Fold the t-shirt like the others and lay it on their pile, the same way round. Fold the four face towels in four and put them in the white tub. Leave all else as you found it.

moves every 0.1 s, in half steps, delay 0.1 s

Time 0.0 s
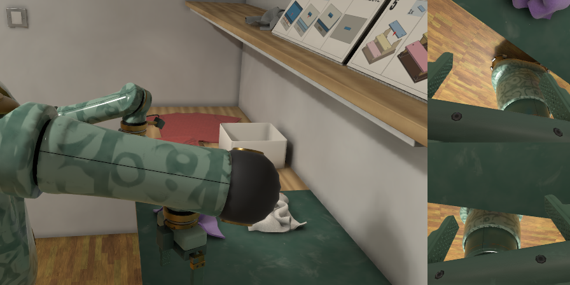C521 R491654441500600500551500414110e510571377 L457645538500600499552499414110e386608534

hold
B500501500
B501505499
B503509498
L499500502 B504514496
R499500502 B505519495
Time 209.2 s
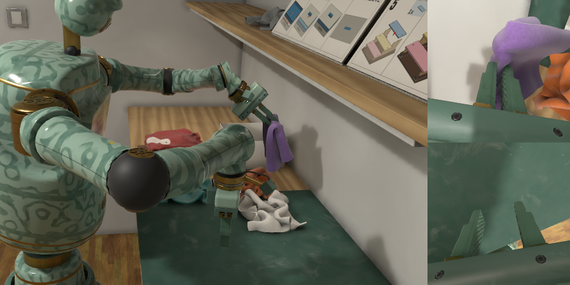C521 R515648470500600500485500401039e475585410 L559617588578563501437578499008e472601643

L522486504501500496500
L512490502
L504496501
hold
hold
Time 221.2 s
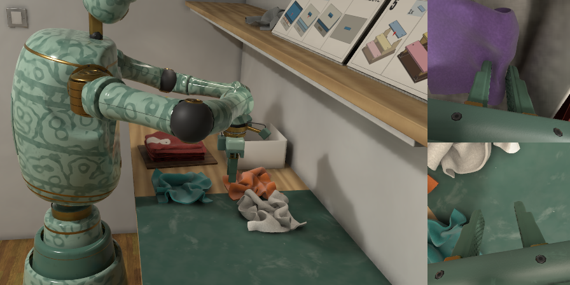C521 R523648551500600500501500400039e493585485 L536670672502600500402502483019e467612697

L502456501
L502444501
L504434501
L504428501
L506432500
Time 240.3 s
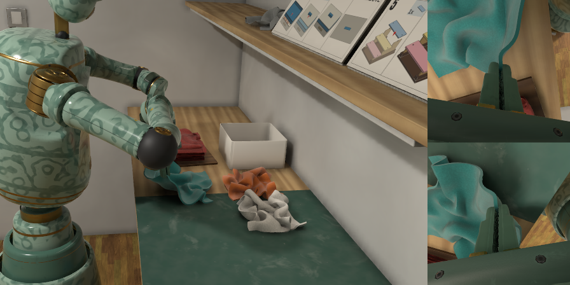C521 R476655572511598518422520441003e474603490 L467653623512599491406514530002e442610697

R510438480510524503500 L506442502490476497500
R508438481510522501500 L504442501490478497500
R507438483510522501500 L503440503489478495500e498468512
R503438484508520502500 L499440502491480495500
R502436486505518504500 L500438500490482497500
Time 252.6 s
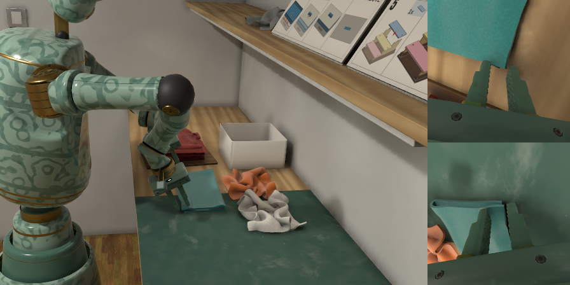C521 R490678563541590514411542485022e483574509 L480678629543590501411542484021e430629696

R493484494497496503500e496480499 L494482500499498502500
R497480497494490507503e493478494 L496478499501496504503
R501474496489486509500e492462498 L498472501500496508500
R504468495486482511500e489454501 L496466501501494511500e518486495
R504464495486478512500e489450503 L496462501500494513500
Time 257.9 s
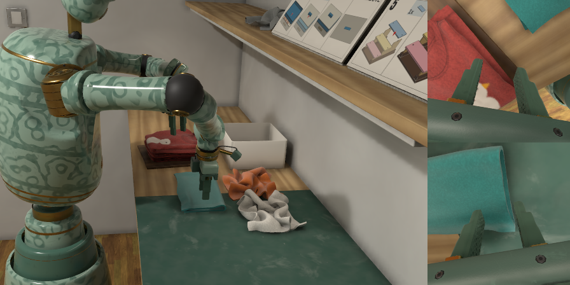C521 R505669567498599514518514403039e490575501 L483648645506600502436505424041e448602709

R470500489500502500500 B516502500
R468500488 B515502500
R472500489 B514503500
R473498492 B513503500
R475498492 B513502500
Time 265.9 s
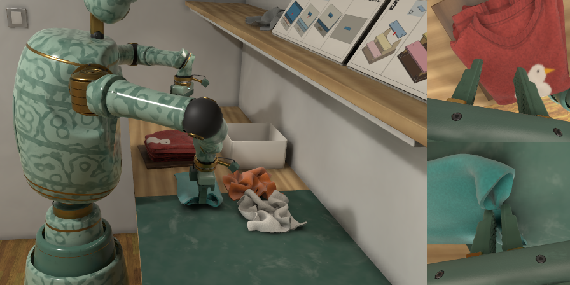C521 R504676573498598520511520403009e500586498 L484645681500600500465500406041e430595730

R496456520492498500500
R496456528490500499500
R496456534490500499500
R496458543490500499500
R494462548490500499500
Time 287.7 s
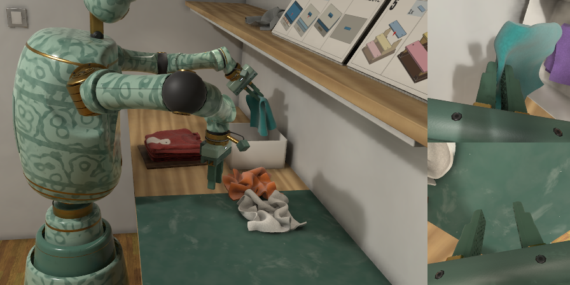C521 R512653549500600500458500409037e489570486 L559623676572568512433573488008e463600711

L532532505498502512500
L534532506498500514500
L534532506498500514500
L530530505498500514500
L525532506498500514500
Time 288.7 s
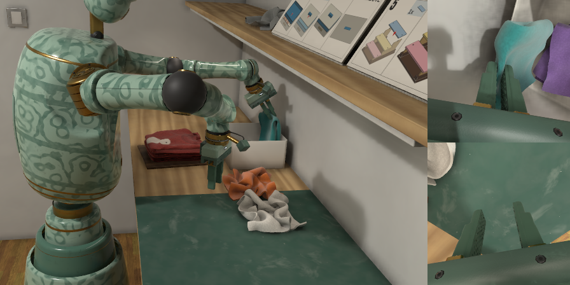C521 R512653549500600500458500409037e489570486 L571643678552585508416553486008e474603696

L471524493498500514500
L456516493498500514500
L448516493498500514500
L452518494498500514500
L457522491497500516500
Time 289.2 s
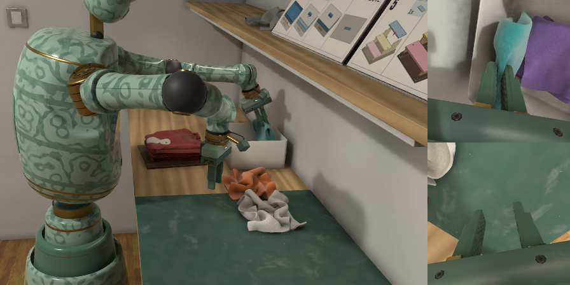C521 R512653549500600500458500409037e489570486 L562649676542591507411542485008e471605700

L459528492497500518500
L461532492497500518500
L462534495497500518500
L466532496497500518500
L466534496496500520500
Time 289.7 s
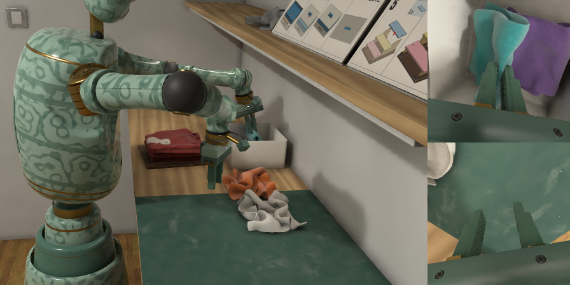C521 R512653549500600500458500409037e489570486 L551657674528596504406529484007e469607701

L466536494496500520500
L468536495499500518500
L468536495499500518500
L473532494497500518500
L475532494497500516500
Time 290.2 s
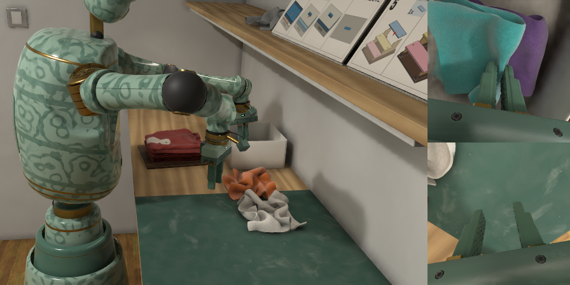C521 R512653549500600500458500409037e489570486 L543667673512599502402512483007e469610699

L480526496498500514500
L484518499497498510500
L492508500498498506500
L496504501
hold
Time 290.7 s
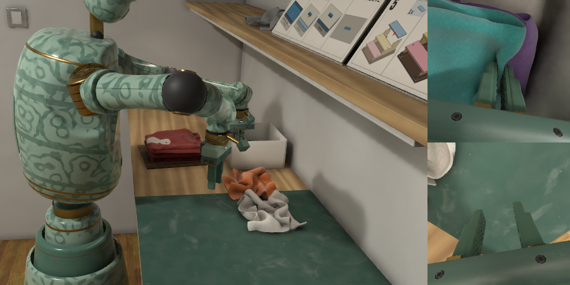C521 R512653549500600500458500409037e489570486 L540672672504600500402504483007e470611698

hold
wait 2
L496498499499500502506
L492498500501502504513
L490498499
L490496497499500502500e500492506
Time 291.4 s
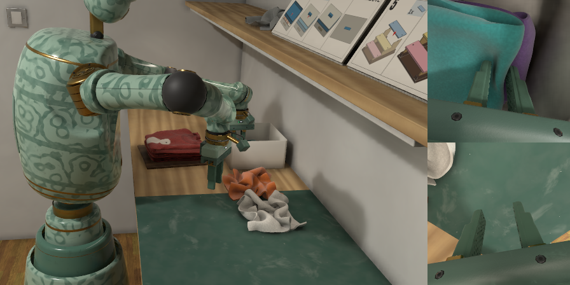C521 R512653549500600500458500409037e489570486 L538672672502600501401502483020e470611698

L490496497499500502497
L492496500
L492496500
L492494498
L494486498
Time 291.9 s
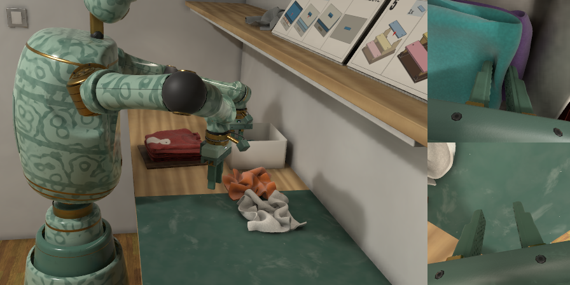C521 R512653549500600500458500409037e489570486 L537671672502600500401502483018e469610700

L498478499
L500466500500500500503
L502456501
L502444501500500500497
L504436501
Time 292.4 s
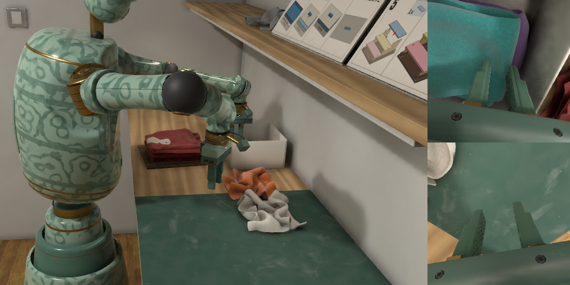C521 R512653549500600500458500409037e489570486 L536663672502600500401502483019e469605702

L504434501
L506436500
L506446500
L504460499
L502480501500500500503
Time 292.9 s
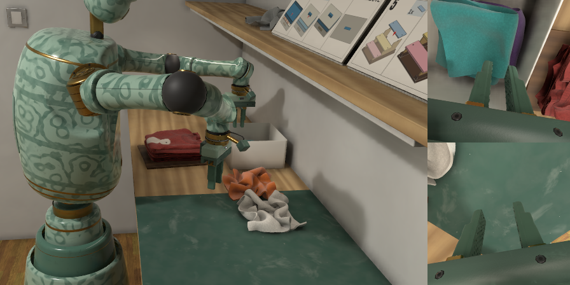C521 R512653549500600500458500409037e489570486 L538647672502600500401502484018e471597702

L500492500
hold
hold
hold
hold
B496499500
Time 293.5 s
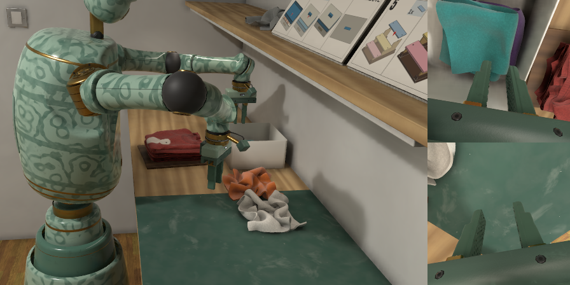C521 R512653549500600500458500409037e489570486 L538646672502600500401502484021e471597702

B484497500
B469495501
B458493501
B456492501
B462493501
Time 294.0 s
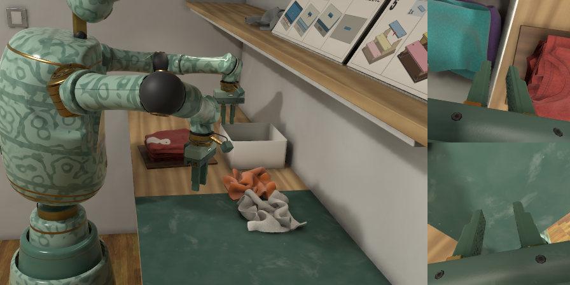C521 R496652544500600500458500409037e474570480 L522645667502600500401502483021e456597697

B476496501
hold
hold
hold
hold
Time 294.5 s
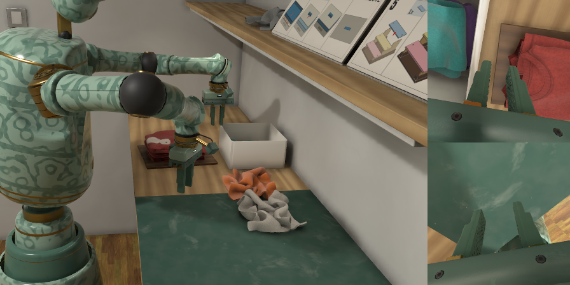C521 R491653542499600500458500409037e468570478 L517646665501600500401501483021e450597695

hold
hold
hold
R511500512 L500498492502504501500
R526500525500502500500 L501498482502510499503
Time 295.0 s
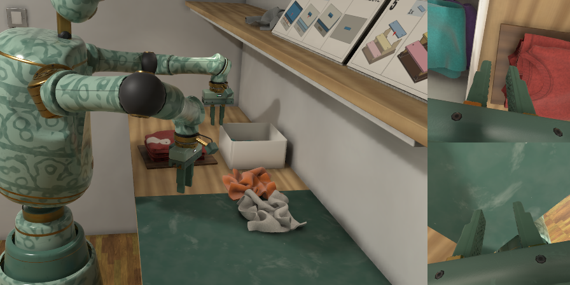C521 R492653543500600500458500409037e469570479 L517645664501600501401502484021e450597694

R543502538500504500500 L506502473502516499500
R553504547500504500500 L508504465504518499500
R559508555500506500500 L509504457506522500500
R562510558501506498500 L510506453507524498504
R561514562501506498500 L511510449507524498500
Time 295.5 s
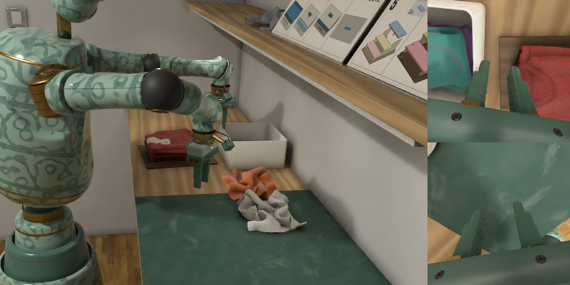C521 R506655556499600500454500411037e479572494 L519647655503600505400503502028e454598688

R557516561501506498500 L511514449507524498500
R555518560501506498500 L512514447507524498500
R552518562501506498500 L512516447505524497504
R550522563503504497500 L512526445506526495500
R548526563506504495497 L513538443506528493500
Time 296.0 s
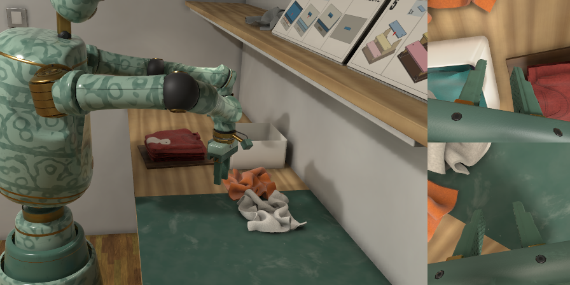C521 R520660573499600501449500414037e486578514 L523652641507599510403504525032e459601677

R543530557506504493500 L514550446506526493500
R536530553506504493500 L514554448506524493500
R528526544506502493500 L511550457504520495500
R519520533506502495500 L509538469503514497503
R509510517 L505520485501508496500
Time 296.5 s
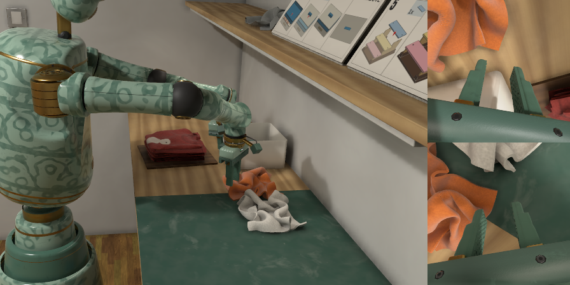C521 R529667586503600505447506415034e488586527 L526665629513598512410506544034e461608665

R503502505
L498498499
L498498499
hold
hold
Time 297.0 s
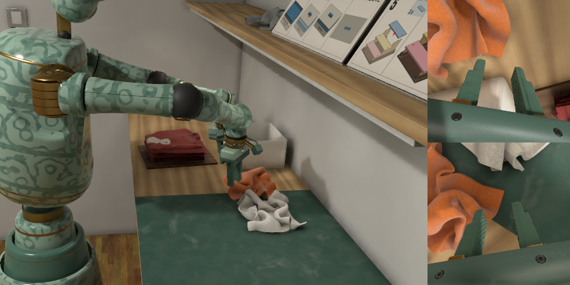C521 R529668586504600506447507416034e488586527 L526665628514598512411507545035e461609665

hold
hold
hold
L498498499
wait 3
R498502499499504502500 L500502506502500501500
R499506498501508502500 L500506513
R499508496505514506500 L502510520502500499500
R499510496505518506500 L502514521505500497500
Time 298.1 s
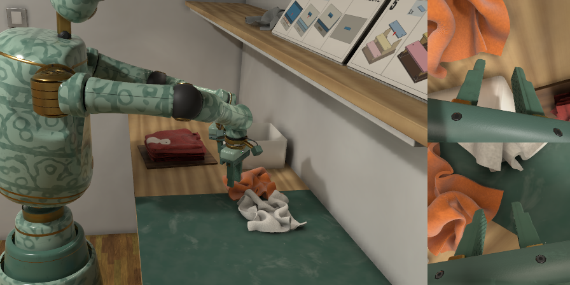C521 R529669586502600507443507418034e488588527 L527666630514598513411507545035e460610666

R499514498505520506500 L501518517505500497500
R498516499507522506500 L502520515505500497500
R498518499505518506500 L500520506
R498520499503512503500 L497522497502498499500
R499520504502510501500 L494526492
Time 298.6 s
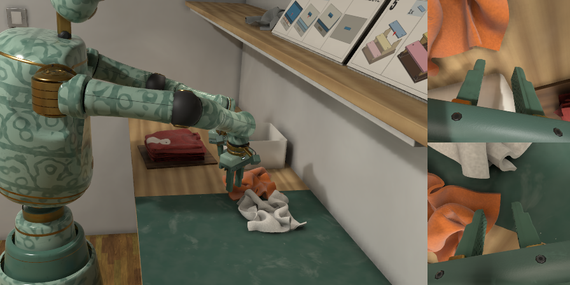C521 R529673585498599511430506429034e488592526 L527672633516597517411507546035e460612666

R499522504502508501500 L495526488
R499522504502504501500 L497524491
R499522502502502501500 L495524494
R499518502500502500500 L497518497
R499512502 L499512498
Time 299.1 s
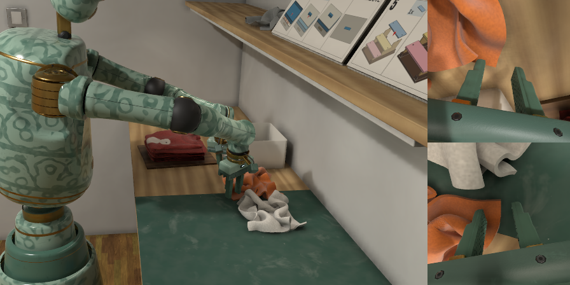C521 R529679586498599513426507433034e487596528 L526679631516597517411506545035e459615663

R500506500 L498506499
L498502499
hold
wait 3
R498502499 L498502499
R498504499 L498504499
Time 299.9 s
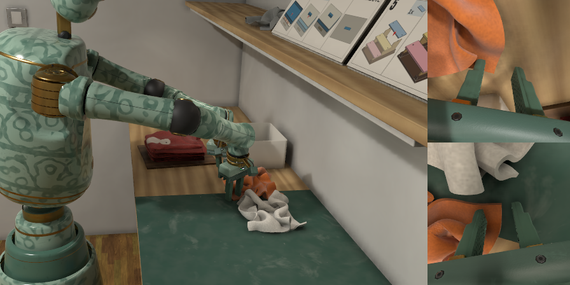C521 R529681586498599512426507433034e487597528 L526680631516597517411507545035e459616663

R498506499 L500506500
R500504500 L500506500
R500504500 L498506499
R500504500 L498504499
R500506500 L498504499
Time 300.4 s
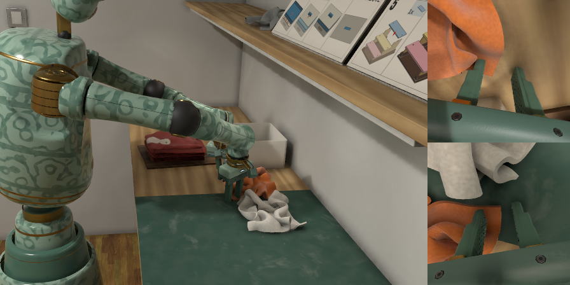C521 R529682586498599512426507433034e487598529 L526682631516597517411507545035e459616662

R500506500 L500506500
hold
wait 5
L500504500
R499506502500500500496 L500504500500502500495
R501504502 L502504499
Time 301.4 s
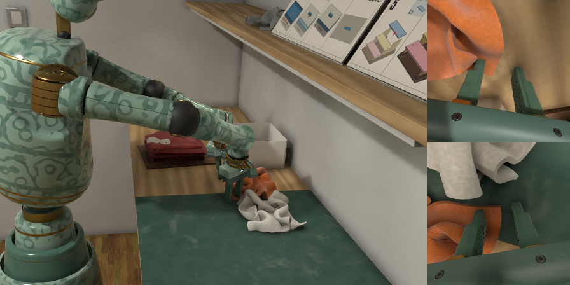C521 R529682586498599512426506434031e487598529 L526682631516597517411507545030e459617662

R503504503502500499495 L504506499500500500496
R503504505 L505504497
R503504503502500499496 L502504499498500499496
R505506506 L504506499
R505506506501498498494 L504504499501500498496
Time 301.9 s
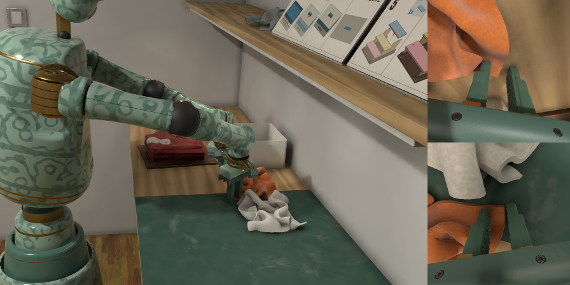C521 R530682587499599513425508434022e487599529 L527682630517597516411508546021e459617662

R505506506503498497500 L505506497501500498500
R505504506503500497497 L504506499499500498494
R505504506503500497500 L504506499
R505506506503500497496 L504506499499500498497
R505506506503500497500 L506504500499500498500
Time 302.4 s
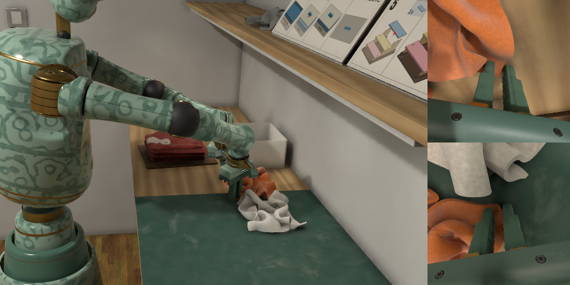C521 R531682588502599515426512434008e487599529 L528682629520597515412511546009e459617662

R501506502503500497497 L504506501499498498497
R501506502
R500500500500500500504 L500500500500500500504
hold
hold
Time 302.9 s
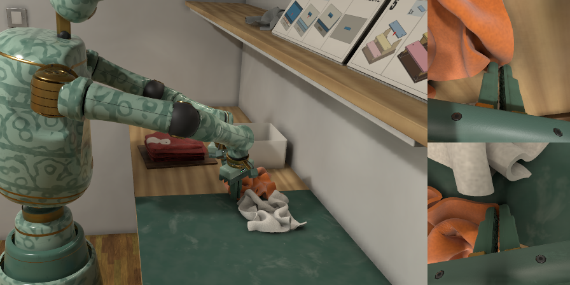C521 R531682588503599516426513434005e487599528 L529682629521597515412512545005e459617662

hold
hold
R500502500500500500495 L499496502
L498488501500500500505
L495480503
L495474503499502502512
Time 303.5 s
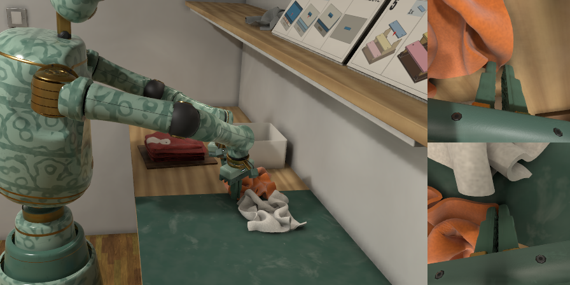C521 R531682588503599516426513434003e487599528 L528679629521597515412512545009e459616663

L497470503498508506500
L496470505497514510510
L498472506495516511500
L498472506495514511505
L498478506497510510500
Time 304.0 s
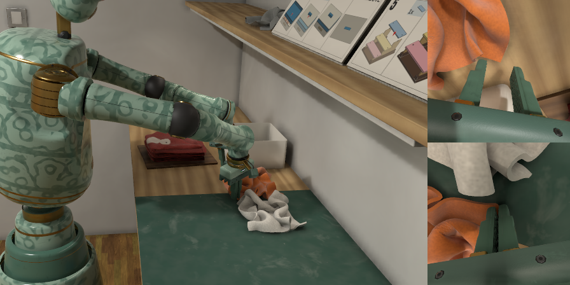C521 R531682588503599516426513434003e487599528 L528672631515598510416507554036e460612666

L501484504498508506500
L501492502
L500496500499502502500
hold
hold
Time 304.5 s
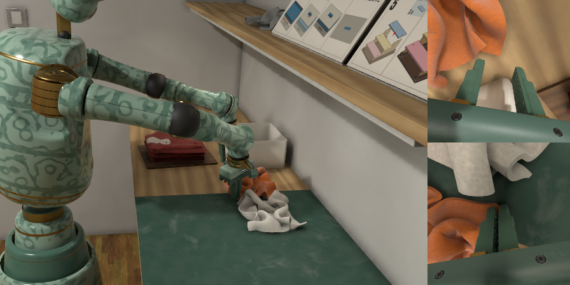C521 R531682588503599516426513434003e487599528 L528670631512599508418505558036e460611666

hold
hold
L500500500
L499502502
hold
L500500500
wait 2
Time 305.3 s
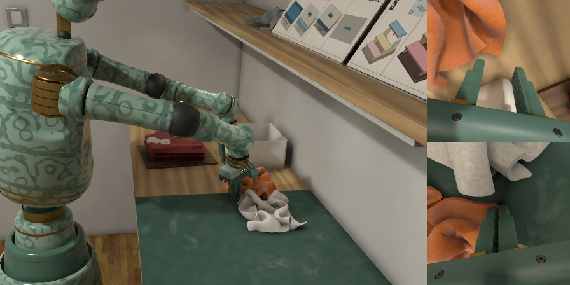C521 R531682588503599516426513434003e487599528 L528670631512599508418505558036e460611666

L496502501500496500500
L491506502501492498500
L489512503501488498500
L489516503499486498500
L491520502498486499500
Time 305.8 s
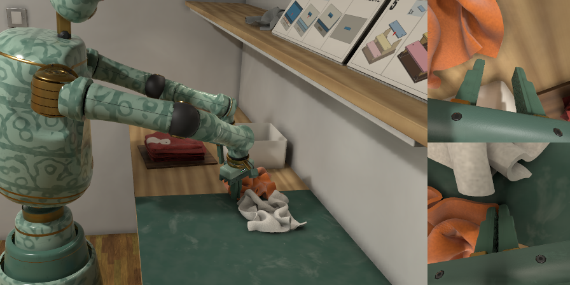C521 R531682588503599516426513434003e487599528 L526672632512599509414506551036e459613667

L494524498500490500500
L497524495
L500522494
L505516491
L510510488
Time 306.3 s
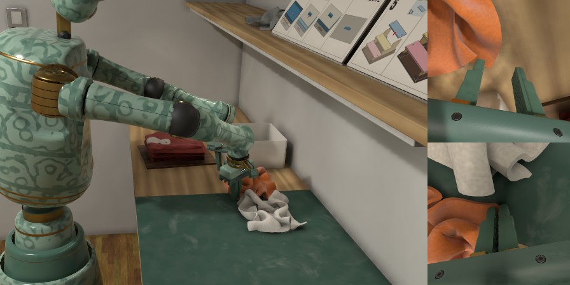C521 R531682588503599516426513434003e487599528 L526678631512599510412506547036e459615664

L512506489
L509502490
L506500495
hold
hold
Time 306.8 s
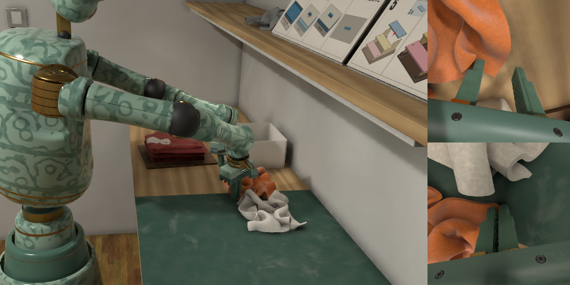C521 R531682588503599516426513434003e487599528 L528679629512599510412506547036e460615661

hold
L500502500
L500504500502500499500
L500506500505500497500
L500506500
L500504500502500499500
hold
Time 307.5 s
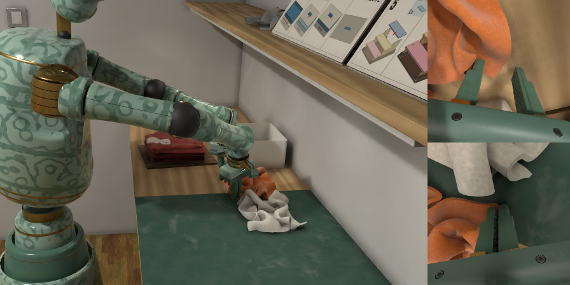C521 R531682588503599516426513434003e487599528 L528680629513598512412506547036e460616660

hold
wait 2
L500502500
L498506499
L498506499
L500506500
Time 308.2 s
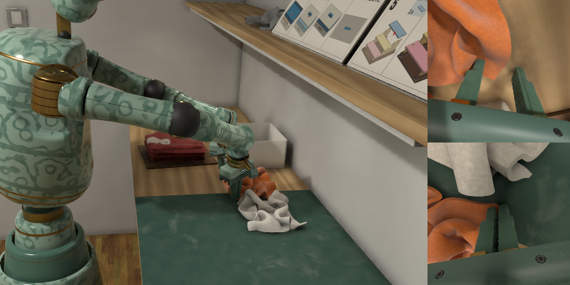C521 R531682588503599516426513434003e487599528 L528681629513598513412506547036e459616660

L500506500
L500506500
hold
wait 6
L500506500500500500495
L502506499
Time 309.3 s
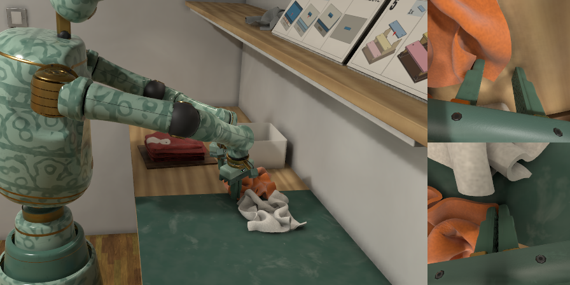C521 R531682588503599516426513434003e487599528 L528682629514598512412506547033e459616659

L502506499500498500496
L503504497
L502504499500500500496
L505506497
L505504497498500499494
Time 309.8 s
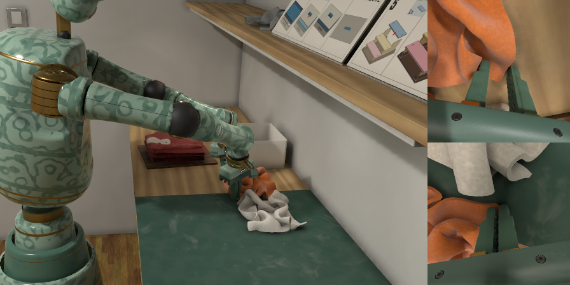C521 R531682588503599516426513434003e487599528 L529682628515598512412507547023e460616658

L505504497499500498500
L502506499499500498496
L503504497499500498500
L503504497499500498496
L505506497499500498500
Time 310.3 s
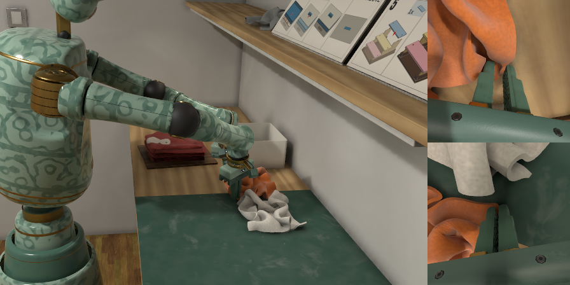C521 R531682588503599516426513434003e487599528 L530682627517598511412510547009e460616658

L503506497499500498497
hold
hold
L500504500
hold
L500506500
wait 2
